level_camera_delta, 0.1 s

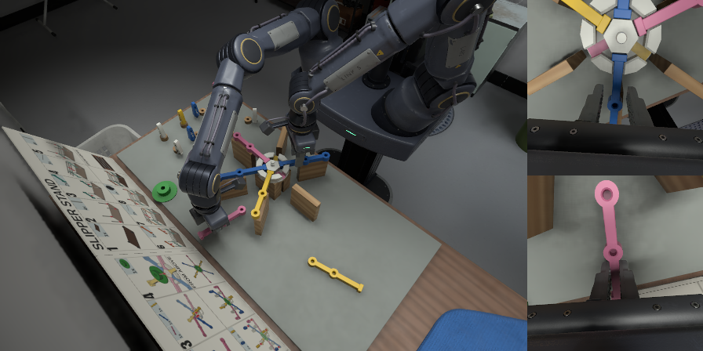R -145 769 361, 0 100 0, 57 0 -82, 10. L 78 680 522, 0 100 0, -21 0 98, 30. Base. Camera 817, -2 83 56, 100 2 0

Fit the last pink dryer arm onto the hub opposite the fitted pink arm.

R502445501500504500490 L510466473500509500500 B500500500
